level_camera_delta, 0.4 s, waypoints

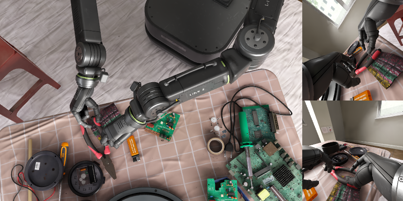R -178 873 154, 39 68 -63, -82 -6 -57, 8, tips 13 24 104, 14 52 104, 5 37 61, -8 34 55, -18 33 49. L -110 868 109, -12 96 -24, 87 22 44, 27, tips 13 -20 104, 20 -59 105, 5 -59 105, -9 -34 55, -18 -33 50. Camera 925, -1 97 25, 100 1 0

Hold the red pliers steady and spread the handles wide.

R462512486502516502508t499494502i499507501m500500502r500500501l500500501 L467511499492508502501t500501500i500500500m500500500r500500500l500500500
